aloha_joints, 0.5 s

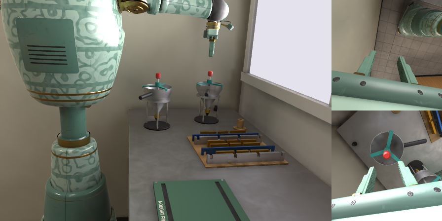R joints 69 73 -64 75 -136 115 -120, 427 -562 353, 0 -1 -100, -99 15 0, 50. L joints 82 46 -66 118 146 -139 -135, 379 200 437, 0 0 -100, -98 -18 0, 50. Torso joints 555. Base. Camera -1045 -413 473, 96 5 -28, 6 -100 3
[1.430, 0.803, -1.146, 2.052, 2.552, -2.435, -2.364, 0.45, 1.211, 1.273, -1.111, 1.304, -2.370, 2.003, -2.086, 0.46, 0.555, 0.000, 0.000, 0.000]

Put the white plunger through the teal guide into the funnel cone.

done
